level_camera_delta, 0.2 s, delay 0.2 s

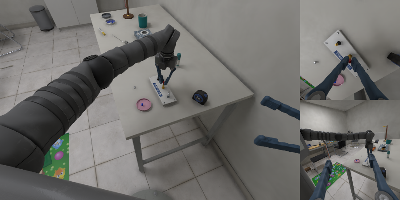R 304 343 205, -86 9 51, 51 -1 86, 124. L 75 571 578, 0 100 0, 89 0 -45, 8. Camera 640, 0 79 62, 100 0 0

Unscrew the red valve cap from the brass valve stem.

R500500500 L500500500500514500511
